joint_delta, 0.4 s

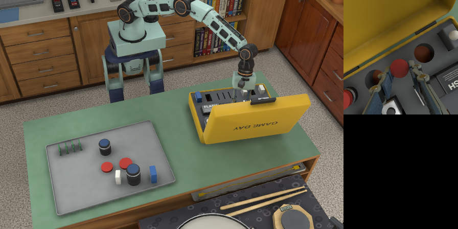R joints -37 59 -8 51 -11 60 61, 673 326 1008, 30 -14 -94, -40 -92 1, 36. Torso joints 431. Base. Camera 1693 -384 2294, -63 24 -74, 33 94 2

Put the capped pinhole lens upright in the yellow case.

R500508499502499485503491 B500500500
